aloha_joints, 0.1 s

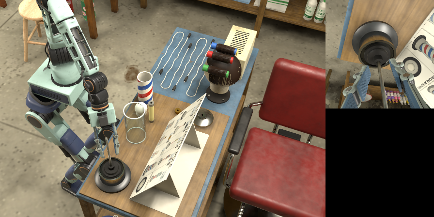R joints 48 9 14 126 -28 21 41, 404 -309 161, 29 -36 -89, 79 61 0, 44. Torso joints 304. Base. Camera 900 -1014 1446, -23 59 -77, 93 38 1
[0.844, 0.150, 0.247, 2.201, -0.493, 0.371, 0.724, 0.32, 0.304, 0.000, 0.000, 0.000]

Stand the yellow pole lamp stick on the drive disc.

[0.667, 0.144, 0.058, 2.201, -0.420, 0.363, 0.660, 0.32, 0.304, 0.000, 0.000, 0.000]
